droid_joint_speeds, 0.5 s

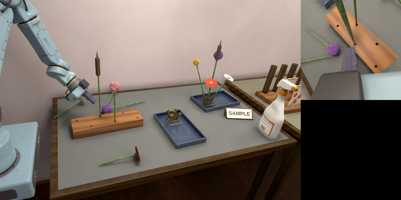R joints -74 37 -27 132 -88 40 145, 414 221 112, 65 -40 -65, -50 -87 3, 0. Torso joints 512. Base. Camera 330 -659 628, 32 80 -50, 94 -33 7

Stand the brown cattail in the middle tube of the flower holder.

[0.09, 0.13, -0.04, -0.01, -0.21, -0.12, 0.25, 0.74, 0.000, 0.000, 0.000, 0.000]
